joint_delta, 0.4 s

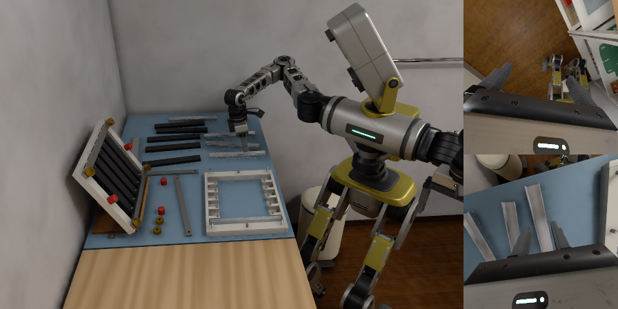R joints 79 131 -87 132 -80 90 -136, 128 -447 50, -14 14 -98, 70 72 0, 40. L joints 125 75 -91 124 117 -111 50, 300 300 222, 0 0 -100, -7 -100 0, 110. Torso joints 327. Base. Camera 1129 361 818, -64 -56 -53, -66 75 0

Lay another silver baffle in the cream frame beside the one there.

R504486424494449445501500 L499501499502499502500500 T501
